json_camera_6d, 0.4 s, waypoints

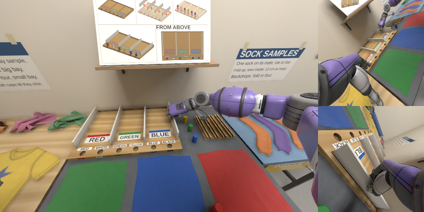R 81 64 641, -11 40 91, -99 3 -14, 3, tips 15 38 124, 24 55 125, 6 55 125, -10 43 56. L -407 212 203, 0 81 59, -38 55 -75, 96, tips 15 12 123, 21 -106 124, 4 -106 125, -13 -107 122. Base. Head -28 36. Camera 493, 0 -81 -59
{"right": {"position": [0.081, 0.064, 0.641], "rotation": [0.079, 0.914, -0.398, -0.990, 0.026, -0.136], "gripper": 0.003, "thumb": [0.015, 0.038, 0.124], "index": [0.024, 0.055, 0.125], "middle": [0.006, 0.055, 0.125], "ring": [-0.010, 0.043, 0.056]}, "left": {"position": [-0.407, 0.212, 0.203], "rotation": [0.926, 0.223, -0.305, -0.378, 0.547, -0.747], "gripper": 0.096, "thumb": [0.015, 0.012, 0.123], "index": [0.021, -0.106, 0.124], "middle": [0.004, -0.106, 0.125], "ring": [-0.013, -0.107, 0.122]}, "base": [0.000, 0.000, 0.000], "head": [-0.487, 0.630]}

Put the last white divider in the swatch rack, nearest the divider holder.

{"right": {"position": [0.082, 0.065, 0.642], "rotation": [0.074, 0.914, -0.398, -0.990, 0.020, -0.139], "gripper": 0.000, "thumb": [0.017, 0.056, 0.117], "index": [0.022, 0.046, 0.121], "middle": [0.005, 0.045, 0.120], "ring": [-0.010, 0.043, 0.056]}, "left": {"position": [-0.407, 0.212, 0.203], "rotation": [0.926, 0.223, -0.305, -0.378, 0.547, -0.747], "gripper": 0.096, "thumb": [0.015, 0.012, 0.123], "index": [0.021, -0.106, 0.124], "middle": [0.004, -0.106, 0.125], "ring": [-0.013, -0.107, 0.122]}, "base": [0.000, 0.000, 0.000], "head": [-0.487, 0.629]}
